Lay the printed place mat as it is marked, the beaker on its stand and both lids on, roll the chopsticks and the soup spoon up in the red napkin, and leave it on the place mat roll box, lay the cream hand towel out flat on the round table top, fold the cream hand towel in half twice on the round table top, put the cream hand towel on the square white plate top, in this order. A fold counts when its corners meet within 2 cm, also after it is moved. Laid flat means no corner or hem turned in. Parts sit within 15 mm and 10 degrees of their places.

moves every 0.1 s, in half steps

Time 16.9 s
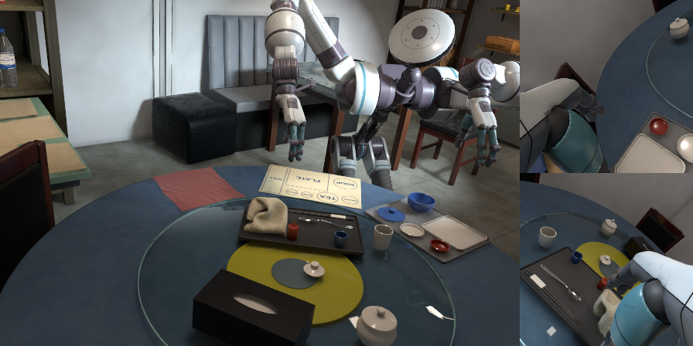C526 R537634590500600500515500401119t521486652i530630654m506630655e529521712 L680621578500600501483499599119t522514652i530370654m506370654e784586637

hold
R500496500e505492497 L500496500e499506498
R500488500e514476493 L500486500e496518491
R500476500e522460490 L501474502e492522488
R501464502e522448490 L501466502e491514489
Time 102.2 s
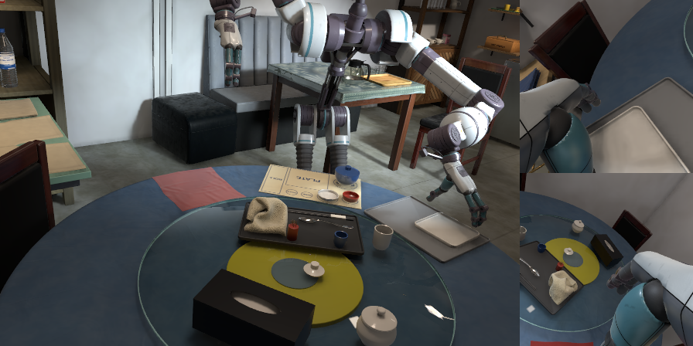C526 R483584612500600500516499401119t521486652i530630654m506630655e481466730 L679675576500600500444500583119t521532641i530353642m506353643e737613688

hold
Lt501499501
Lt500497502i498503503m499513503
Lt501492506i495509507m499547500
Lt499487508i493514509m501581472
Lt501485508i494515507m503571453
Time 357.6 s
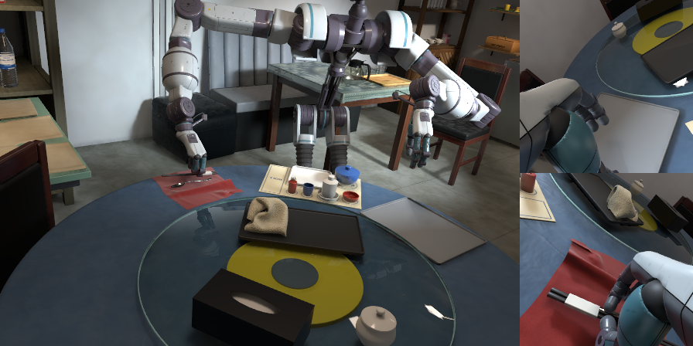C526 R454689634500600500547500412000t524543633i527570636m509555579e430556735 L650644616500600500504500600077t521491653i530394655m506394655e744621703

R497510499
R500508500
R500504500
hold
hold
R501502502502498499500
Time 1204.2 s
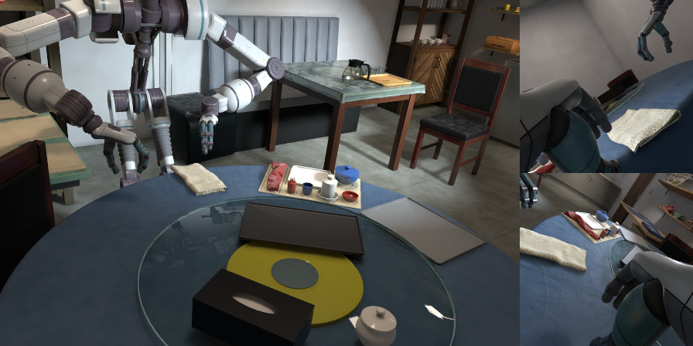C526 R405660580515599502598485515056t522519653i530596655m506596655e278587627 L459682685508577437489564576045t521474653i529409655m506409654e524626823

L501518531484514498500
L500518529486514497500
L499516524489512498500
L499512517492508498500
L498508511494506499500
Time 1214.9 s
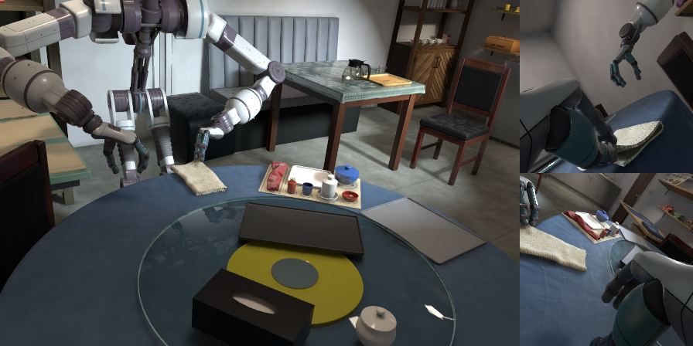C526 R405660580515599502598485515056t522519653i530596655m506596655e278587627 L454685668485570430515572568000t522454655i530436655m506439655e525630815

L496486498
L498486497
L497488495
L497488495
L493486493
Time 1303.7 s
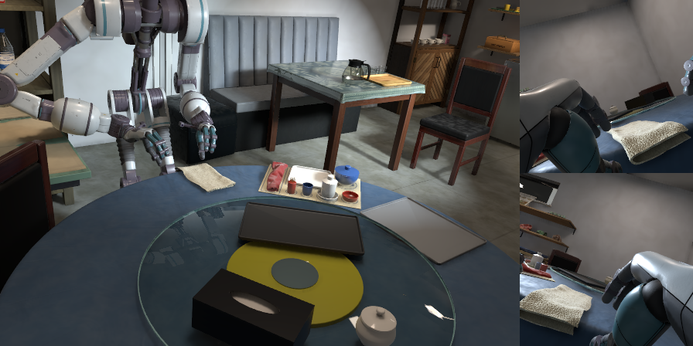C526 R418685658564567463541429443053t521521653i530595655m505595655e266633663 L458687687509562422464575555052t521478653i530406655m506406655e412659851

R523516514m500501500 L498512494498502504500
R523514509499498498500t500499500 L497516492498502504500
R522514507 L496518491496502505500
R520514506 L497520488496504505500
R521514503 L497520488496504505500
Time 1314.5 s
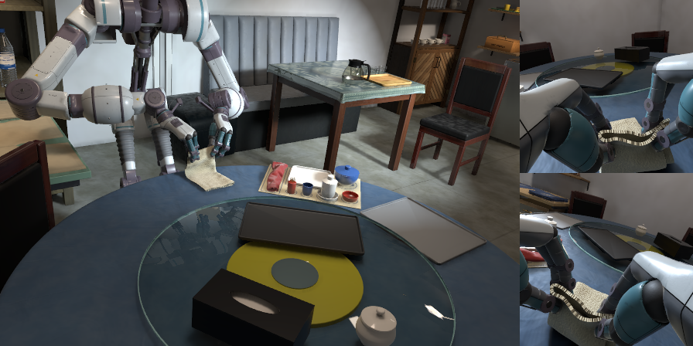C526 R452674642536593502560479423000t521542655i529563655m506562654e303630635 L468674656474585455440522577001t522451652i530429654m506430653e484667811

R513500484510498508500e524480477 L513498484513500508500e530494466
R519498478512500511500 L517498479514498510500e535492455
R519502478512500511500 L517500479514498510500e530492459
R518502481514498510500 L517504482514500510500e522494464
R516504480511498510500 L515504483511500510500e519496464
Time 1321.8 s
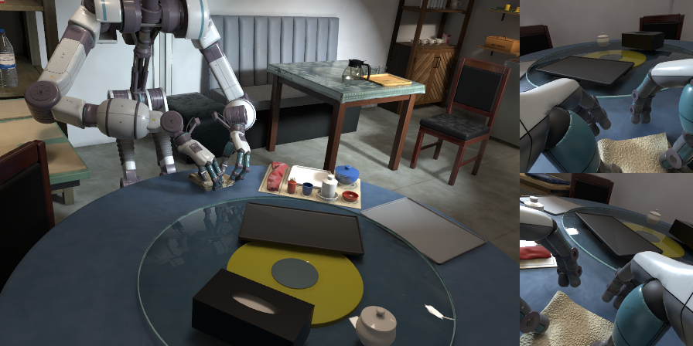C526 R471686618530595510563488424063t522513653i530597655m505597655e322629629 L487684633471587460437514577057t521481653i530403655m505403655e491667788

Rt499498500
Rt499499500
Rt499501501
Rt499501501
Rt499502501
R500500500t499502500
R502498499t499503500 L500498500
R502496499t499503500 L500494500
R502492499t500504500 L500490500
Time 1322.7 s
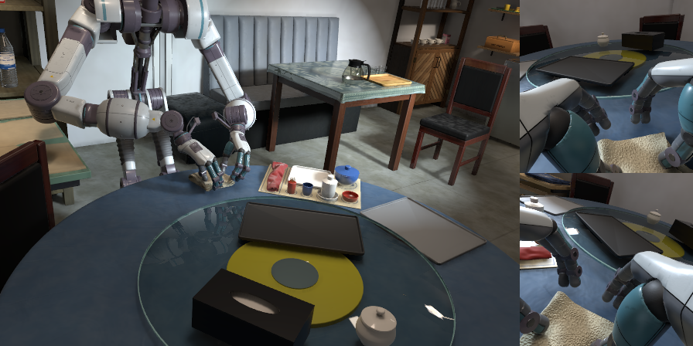C526 R471686618530595510563489424061t521516654i530597655m505597655e322629629 L487684633471587460437514577058t521481653i530403655m505403655e491667788

R500488500e498492497 L500486500
R500486500t500503500e498490494 L500486500
R500484500t500502500e499490496 L500486500
R500486500t500501500e498494497 L500488500
R499484498t500499500e497492495 L500482500500498500500t501503500i500497500m500497500
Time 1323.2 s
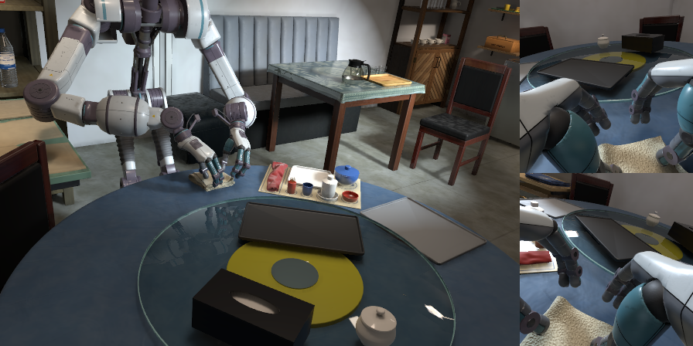C526 R471682618530595510563488424057t521519654i530597655m505597655e322627628 L487680633471587460437514577058t521481653i530403655m505403655e492666787

R493488497t500499500 L498484501502496499500t501506500i500494500m500494500
R484486494498498501500 L492482503507494496500t500509500i500491500m500491500e502500484
R475484490496496505500 L489478505513492494500t500510500i500489500m501490500
R465488487494492506500 L486476507516488492500t500511500i500489500m501489500
R460490486497492507500 L482476509520484490500t500510500i500491500m500491500
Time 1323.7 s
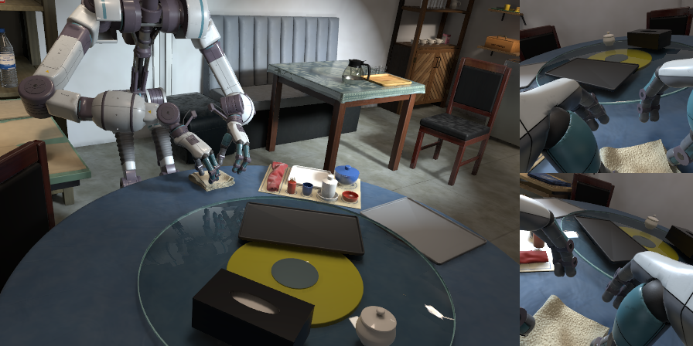C526 R466679616527596509566488426058t521519654i530597655m505597655e318623626 L485675635476591465433511573083t521493653i530390655m506390655e491667783

R456488483497492507500 L479474509521484489500
R459484484495492508500 L479472509522484490500
R457488482494490506500e465464490 L479474509522484490500
R457488485495490508500 L482474509523484487500
R456488483495492508500 L481474508523484487500
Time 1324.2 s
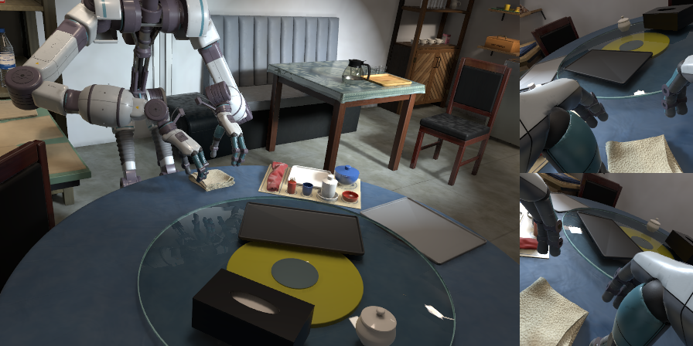C526 R456676612522597506571489431058t521519654i530597655m505597655e309615624 L481670638487597477424506565095t521500653i530385655m506385655e488668769

R457486485495492508500 L481474508524482489500
R457488485497492507500 L479476509522484490500
R456488483497492507500 L482476509521484489500
R457488485495490508500 L484480508518488491500
R457488485495490508500e467464497 L489486505514490493500
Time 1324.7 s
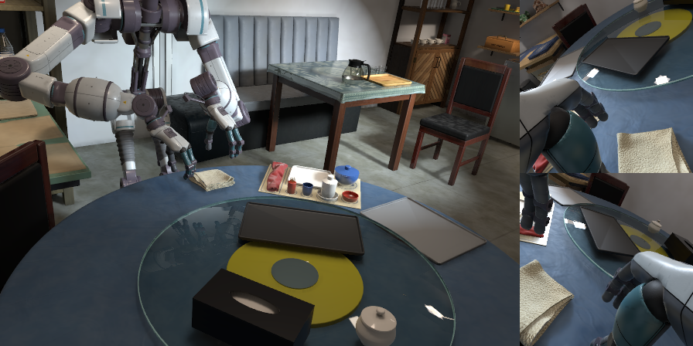C526 R444673608515599504577491437058t521519654i530597655m505597655e300608624 L477663641500600495416502554095t521500653i530385655m506385655e485666753

R459488484495492508500e467464497 L494492502509494496500
R459488484494492506500
R457490485495492508500
R457486485495492508500
R457486485495492508500
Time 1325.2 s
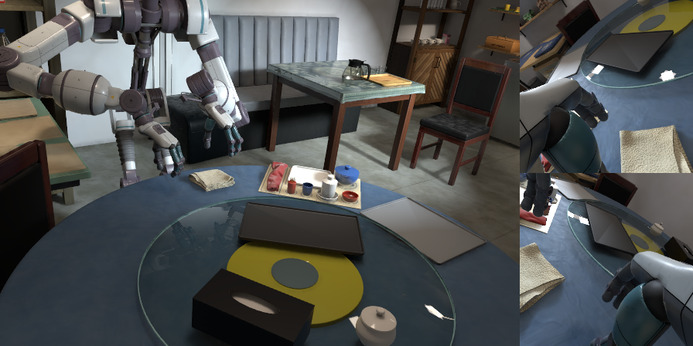C526 R433670604509600500582493444058t521519654i530597655m505597655e292600624 L476662641501600499414502552095t521500653i530385655m506385655e485666750

R460490486497492507500
R465492487496492505500
R477492491498494504500
R487496494
hold
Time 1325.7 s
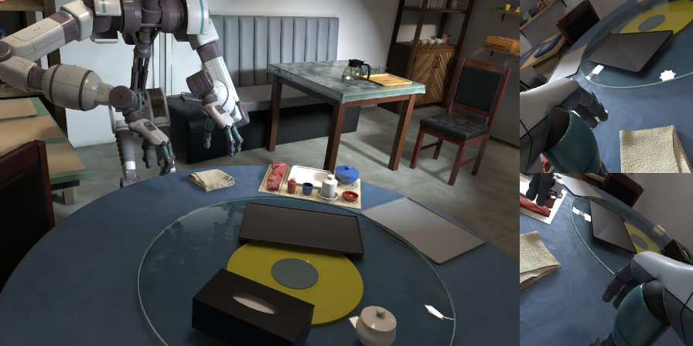C526 R425667601505600497585495448058t521519654i530597655m505597655e286596625 L476662641501600499414502552095t521500653i530385655m506385655e485666750

hold
R500500500
hold
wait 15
L500502500500498500500t500499500i500501500m500502500
L499508498500496500500t500495500i500505500m500505500
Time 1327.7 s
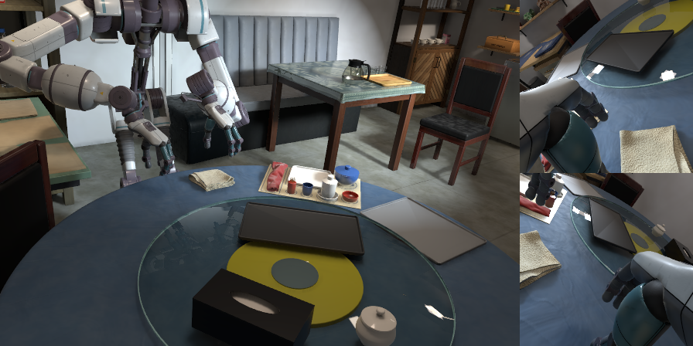C526 R425668601505600498585495448058t521519654i530597655m505597655e286596625 L476662641501600499414502551094t521500653i530385655m506386655e485666750

L497514495500492500500t500492500i500508500m500508500
L496518493500490500500t500489500i500510500m500510500
L495522492500488500500t500489500i500510500m500511500e488502493
L495522492500488500500t500489500i500511500m500511500
L495522492500486500500t500491500i500505500m500505500
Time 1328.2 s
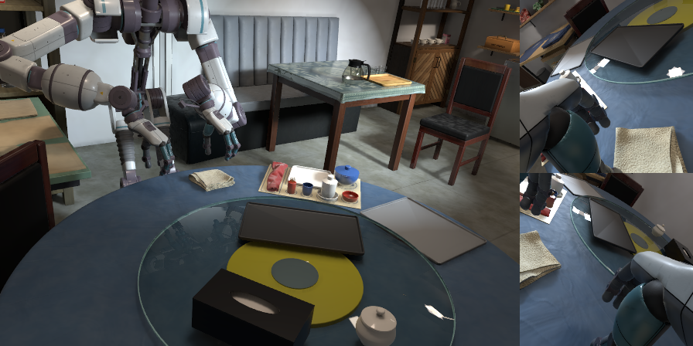C526 R425667601505600498585495448058t521519654i530597655m505597655e286596626 L475667639501600499409501542062t521484653i530401655m506401655e482667748

L492524491500486500500t500498500i500505500m500504500
L493524490500486500500t500498500
L495524492502488499500t500500499
L495524492500488500500t500493499i500505499m500503499
L495524492500486500500t500499500i499500500m500501500
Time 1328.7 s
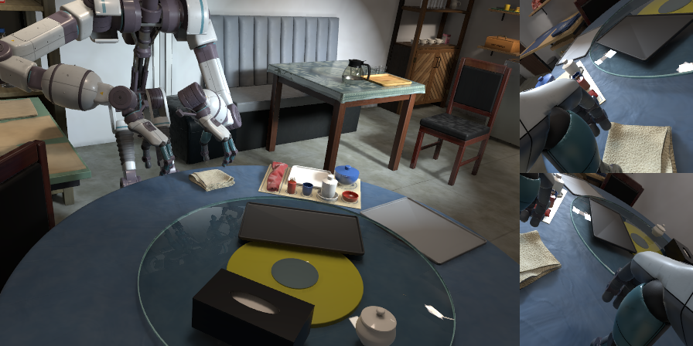C526 R425668601504600498585495448058t521519654i530597655m505597655e286596626 L474674637501600500405501531052t521478653i530407654m506405654e476669746

L495522492499486498500i500499500
L495522492500486500500m500499500e467510490
L495524492500488500500e464512492
L496524493500490500500e470510494
L494520494499492498500
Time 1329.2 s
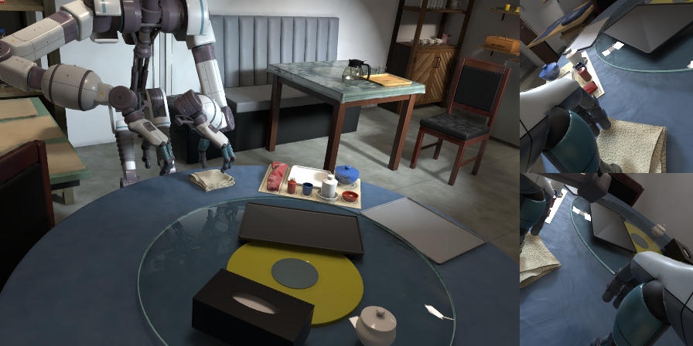C526 R425668601505600498585495448058t521519654i530597655m505597655e286596625 L472679635501600500402501521055t521480653i530405655m506404654e469671744

L498516497
L499514498500498500500
L500512500
L500512500
L500514500
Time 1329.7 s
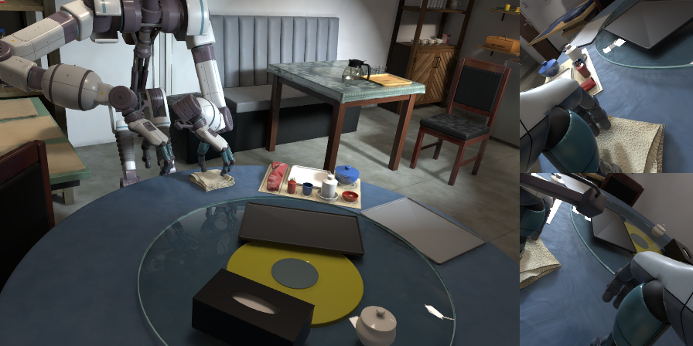C526 R425668601505600498585495448058t521519654i530597655m505597655e286596625 L472683635501600500402501519055t521480653i530405655m506404654e467672744

L500514500
L500514500
L500512500
L500512500
L500512500
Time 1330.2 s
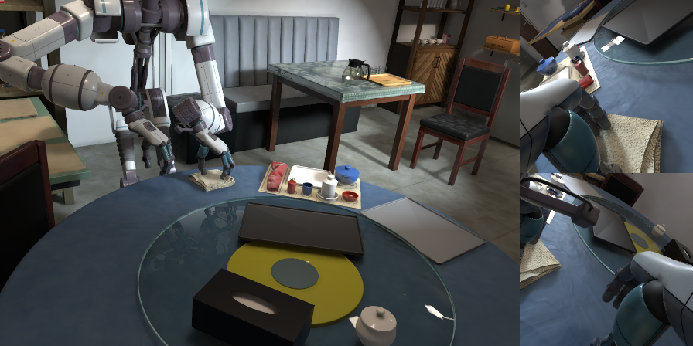C526 R425668601505600498585495448058t521519654i530597655m505597655e286596625 L472686635501600500402501519055t521480653i530405655m506404654e466672746

L500512500
L500508500
L500506500
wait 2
R500500500
Lm500499501
Li500499500
hold
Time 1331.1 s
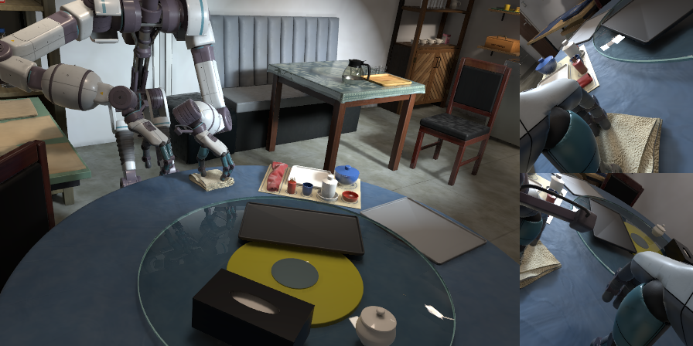C526 R425668601505600498585495448058t521519654i530597655m505597655e286596626 L472687635501600500402501519055t521480653i530404654m506404655e466673746

hold
L500504500
L500504500500504500500
L500504500500510500500i499500500
L500504500500516500500
L500504500500522500500
L500504500500526500500t499500501m501500500e531496523
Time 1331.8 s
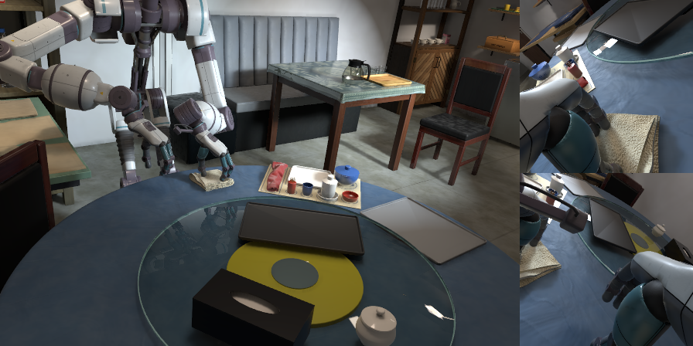C526 R425668601505600498585495448058t521519654i530597655m505597655e286596626 L472687635502600500404502529055t522480653i529404654m506404655e468673749

L501504502500526500500
L501504502500526500500i501500501
L499504503500526500500t499500500m500499500
L499504503500526500500i501501500
L499504503498526501500t498501499
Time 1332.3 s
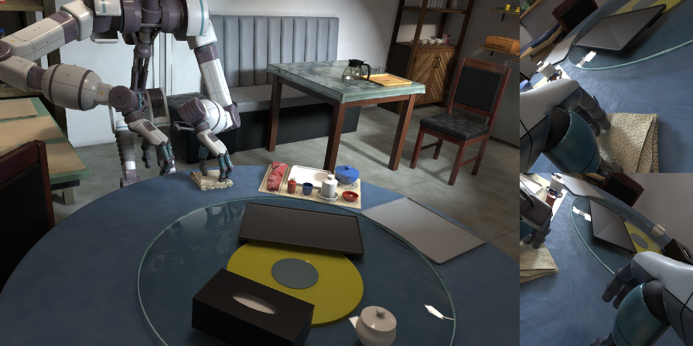C526 R425667601505600498585495448058t521519654i530597655m505597655e286596625 L472687635502600500413502549054t523479654i530404655m506405654e475671754

L499504503499528503500
L499504503501528502500m500499500
L499504503500526500500e534488523
L498504504500526500500t498502500
L499504506498526501500
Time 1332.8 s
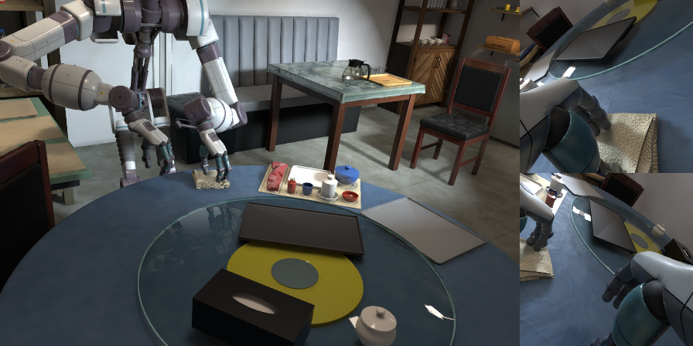C526 R425667601505600498585495448058t521519654i530597655m505597655e286596626 L472688636502600499426502567054t522479653i530404655m506404654e483669760

L499504506499528503500
L499502506501528502500t498502500
L498502504500526500500m499499501
L499504506500526500500t498502500
L499504506500526500500
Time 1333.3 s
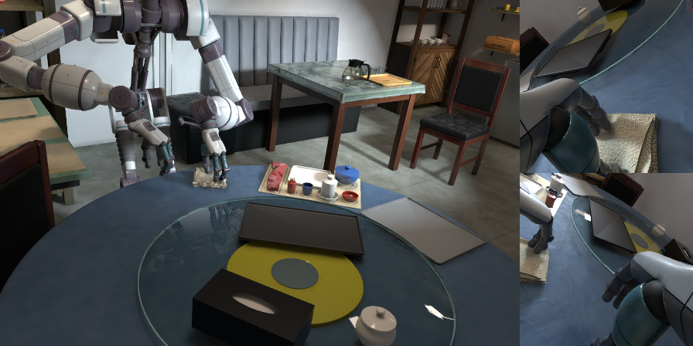C526 R425668601505600498585495448058t521519654i530597655m505597655e286596626 L471688637502600499443502582055t521479653i530404655m505404655e490666765

L497504507499526503500m500499500
L497504507499526503500
L497504507501528502500
L497502507500528500500m501499500e535478518
L495504508500526500500m501500500
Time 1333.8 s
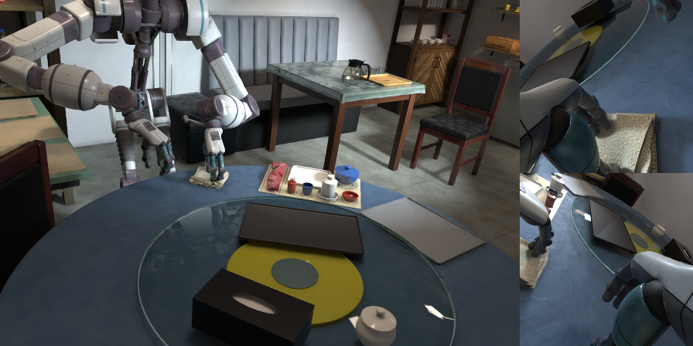C526 R425667601505600498585495448058t521519654i530597655m505597655e286596626 L470688638501600499463502593055t521479653i530404655m505404654e497662769

L497504509500526500500t499503500
L495504508501524502500t499503501
L499502506501520502500
L499504506501516502500
Lt500502500
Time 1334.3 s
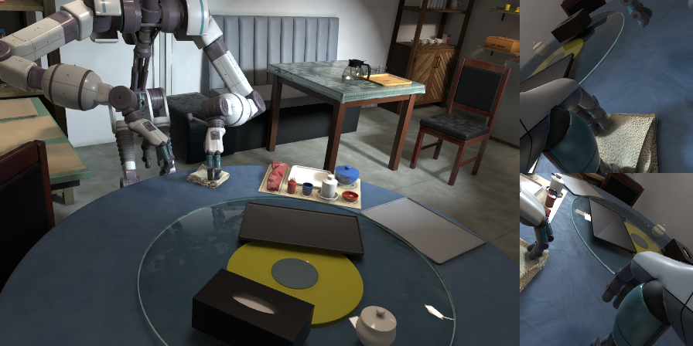C526 R425668601505600498585495448058t521519654i530597655m505597655e286596626 L469687640501600499480502598056t521480654i530404655m506404654e503658772

hold
hold
L498504501500504500500t500502500
L499504503500510500500i500500499
L499504503500516500500
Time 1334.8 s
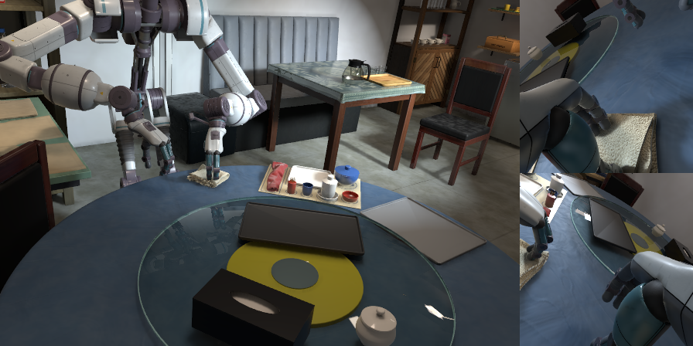C526 R425668601505600498585495448058t521519654i530597655m505597655e286596626 L469688640501600498486502599055t521480653i530404654m506404654e504658772

L501504504501522502500t500502500m500501501
L499504506501524502500
L501504504500526500500
L498504504500528500500i501500501
L499504506501528502500m500499500
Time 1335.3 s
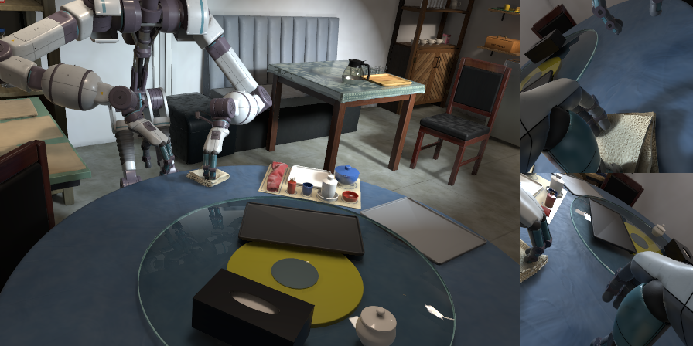C526 R425667601505600498585495448058t521519654i530597655m505597655e286596626 L469688641501600498507502600055t522480653i530404654m506405655e510653774

L499504506501528502500
L499504506501528502500m500499499
L499504506500528500500
L497504507500528500500i500501500
L497504507500528500500t498502499m500499500
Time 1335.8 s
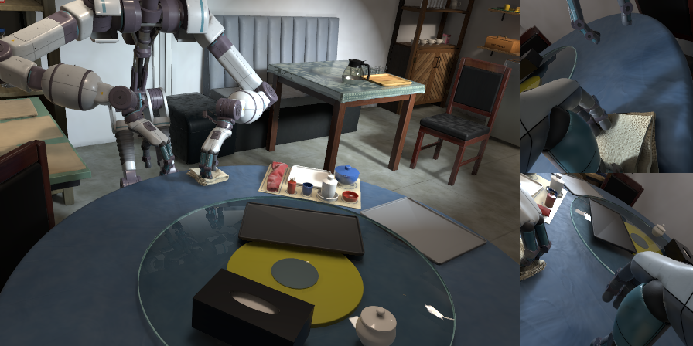C526 R425668601505600498585495448058t521519654i530597655m505597655e286596626 L468688643500600498530502595055t522480653i530405655m506405654e515648773

L497504507501528502500i499500500
L497504507501526502500
L499504506501524502500t498502500
L499504506501518502500m500499501
L501502504500514500500t499502501
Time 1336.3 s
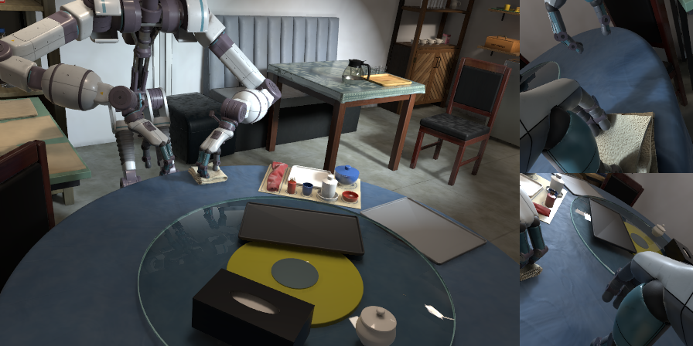C526 R425668601505600498585495448058t521519654i530597655m505597655e286596626 L468688644499600498547502588055t521480652i529404655m506404654e519643772

hold
L501504502i501500500
hold
Lt499501500
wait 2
L500504500502504499500
L500504500502508499500
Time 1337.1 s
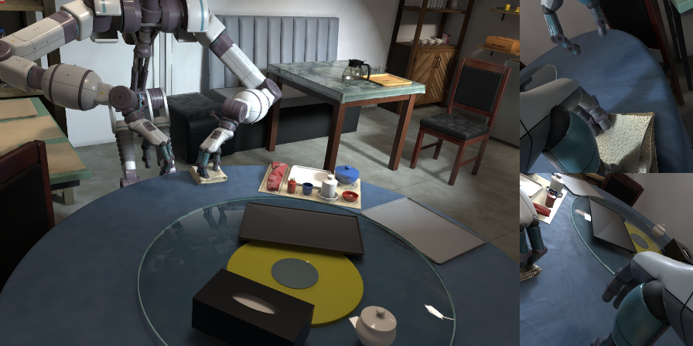C526 R425667601505600498585495448058t521519654i530597655m505597655e286596626 L467687644499600498550502586055t521480653i530404655m506404655e520643772

L499504503500514500500
L501504504501520502500t500501500
L499504503501524502500
L501504502500526500500
L499504503500526500500
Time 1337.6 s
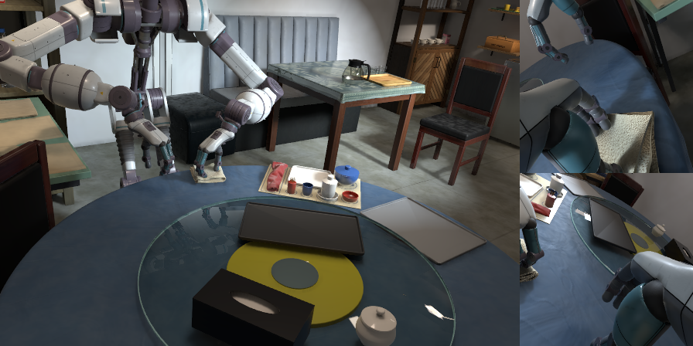C526 R425667601505600498585495448058t521519654i530597655m505597655e286596626 L467688644499600498565502576055t522480653i530404655m506404655e521640770

L499504503502526499500
L499504503502528499500
L499504503500528500500
L499504503501526502500t498502501
L499504503503526501500i500499500
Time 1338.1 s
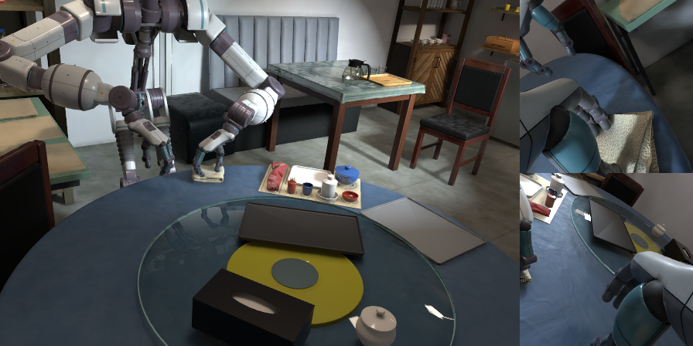C526 R425667601505600498585495448058t521519654i530597655m505597655e286596626 L467687645499600498580502559055t522480654i530405655m506404655e523638766

L501504504502526499500
L499504506500526500500
L499504506500526500500
L497504507502524499500t498502499
L495506508502518499500
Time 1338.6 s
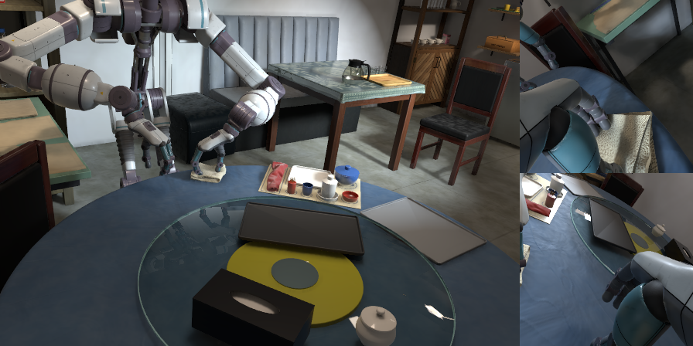C526 R425667601505600498585495448058t521519654i530597655m505597655e286596626 L466687646499600499591501541055t521480654i530404655m506404655e523637761

L495506510
L493504514
L490504518501498502500
L490504518501496502500m501500499
L490504518500494500500t502501500
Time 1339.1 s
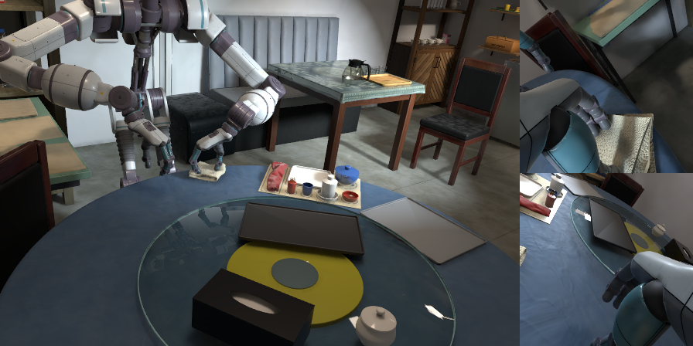C526 R425668601505600498585495448058t521519654i530597655m505597655e286596626 L465687650498600499591502541056t519481653i530404654m506404654e523637763

L490504518502494499500
L490504518502494499500
L490504518501494502500t503500501m500500501
L490504518501494502500e506496520
L490504518500494500500t503500501m499500501
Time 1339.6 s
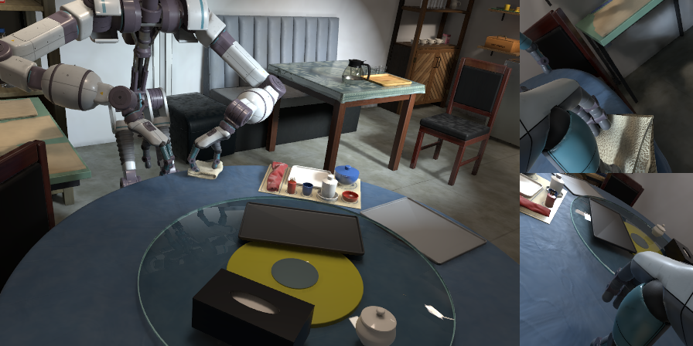C526 R425667601505600498585495448058t521519654i530597655m505597655e286596626 L462687654499600499589502546056t520480653i530404654m506404654e524637768

L491502515500494500500
L493504514t503500500
L495504510
hold
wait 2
L499502503
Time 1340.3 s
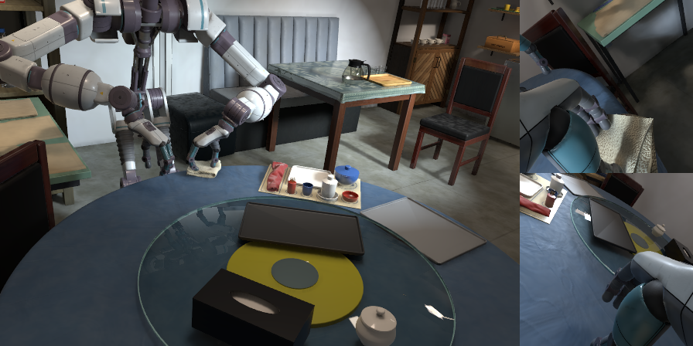C526 R425668601505600498585495448058t521519654i530597655m505597655e286596626 L461687656499600499588502548055t522480653i530404654m505404655e524637770

L499500503
L498494501500498500500i501500501
L498490501m501500500
L500486500t501500500
L500484500
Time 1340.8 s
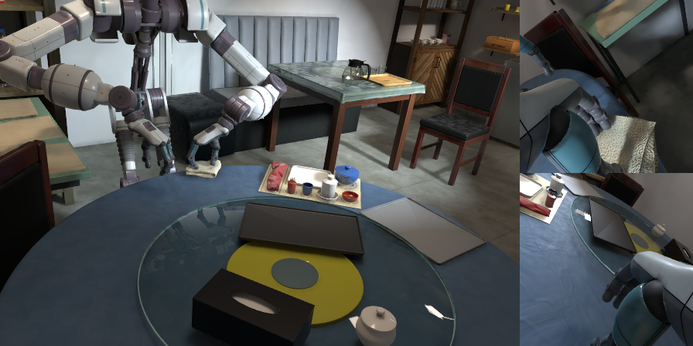C526 R425667601505600498585495448058t521519654i530597655m505597655e286596626 L461685656499600499587502549055t523480653i531404655m506404655e525636770

L500484500t499500500i499500500
L500484500i499500499m499500500
L502484499
L501484502500498500500t499501500i500499500m500499500
L501484504498490501500t499504500i500495500m500495500
